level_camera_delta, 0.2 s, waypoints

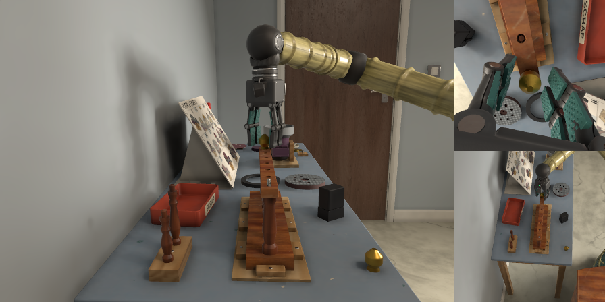R 92 146 825, -1 100 0, -83 -1 55, 48. Camera 321, -1 21 98, 100 3 0

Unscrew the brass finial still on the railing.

R500500500500500500469
